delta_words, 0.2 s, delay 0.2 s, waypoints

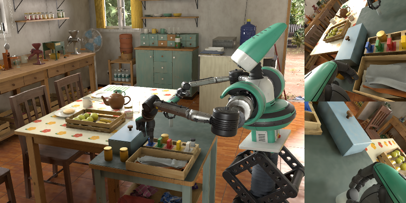R 106 701 1952, 0 100 0, -98 0 -21, 20, tips 15 28 124, 24 63 125, 6 64 126, -10 41 57, -22 41 52. L -30 591 1376, 1 100 0, 32 0 -95, 57, tips 15 -11 124, 24 -83 125, 6 -83 125, -10 -40 66, -22 -39 59. Base. Camera 1594, -1 29 96, 100 2 0

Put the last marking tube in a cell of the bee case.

R right 12 up 40 near 41 close 14t501510498i499496499m500494498r501500500l501499500 L right 0 tipaway 0 close 1t500499500i500500500m500500500r500499500l501500499 B500500500
